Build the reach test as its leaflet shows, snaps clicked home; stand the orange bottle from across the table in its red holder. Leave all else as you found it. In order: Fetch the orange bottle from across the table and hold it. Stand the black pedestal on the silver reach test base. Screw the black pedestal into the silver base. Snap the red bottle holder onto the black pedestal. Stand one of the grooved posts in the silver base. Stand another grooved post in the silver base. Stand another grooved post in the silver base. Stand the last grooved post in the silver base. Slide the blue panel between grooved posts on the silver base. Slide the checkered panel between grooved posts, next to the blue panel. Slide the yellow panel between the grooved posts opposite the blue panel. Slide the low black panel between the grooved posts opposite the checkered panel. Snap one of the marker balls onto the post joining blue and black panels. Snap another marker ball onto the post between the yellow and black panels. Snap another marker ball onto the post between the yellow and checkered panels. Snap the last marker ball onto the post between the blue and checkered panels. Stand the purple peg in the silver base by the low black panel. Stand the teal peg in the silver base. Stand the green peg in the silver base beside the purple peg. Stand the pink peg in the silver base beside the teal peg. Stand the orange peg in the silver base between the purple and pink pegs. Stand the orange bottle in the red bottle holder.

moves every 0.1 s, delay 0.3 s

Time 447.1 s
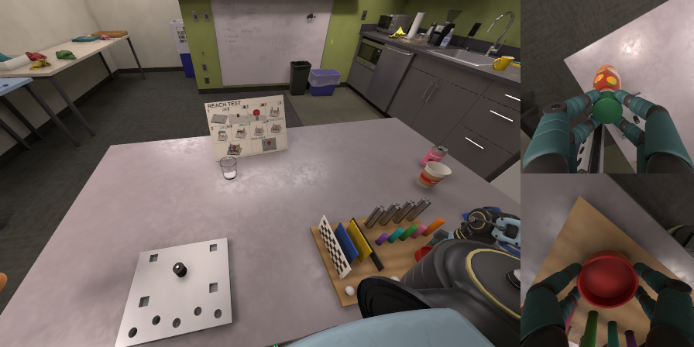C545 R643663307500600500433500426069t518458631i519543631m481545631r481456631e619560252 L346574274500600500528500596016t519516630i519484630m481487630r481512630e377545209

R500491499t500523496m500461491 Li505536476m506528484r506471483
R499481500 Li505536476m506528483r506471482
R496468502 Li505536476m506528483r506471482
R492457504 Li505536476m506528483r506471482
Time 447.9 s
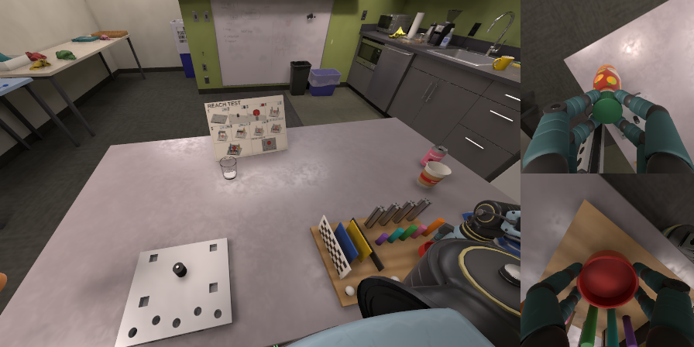C545 R640651308500600500433500426065t519461631i519541631m481543631r481459631e619554248 L346574274500600500528500596016t519516630i519484630m481487630r481512630e377545209

R436472527500497501500 Li505536476m506528484r506471482
R432481527 Li505536476m506528484r506471483
R429488527500497501500e502500526 Li505536476m506528483r506471482
R427494525e502505531 Li505536476m506528483r506471482
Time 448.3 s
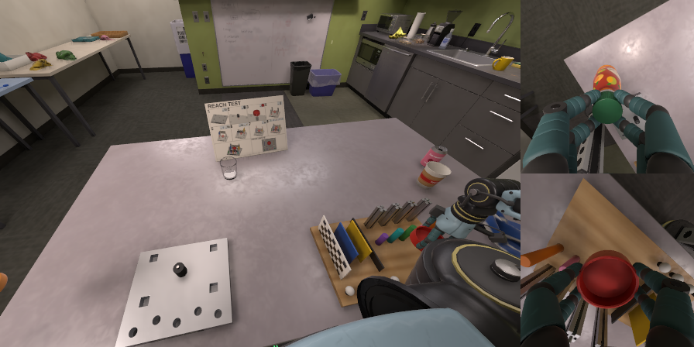C545 R625639316500600500435500424065t519461631i519541631m481543631r481459631e618550247 L346575274500600500528500596016t519516630i519484630m481487630r481512630e377545209

R426497523500497501500e502509534 Li505536476m506528483r506471482
R425498521500497501500e501511538 Li505536476m506528484r506471483
R425498518 Li505536476m506528484r506471483
R424498516500497501500 Li505536476m506528483r506471482
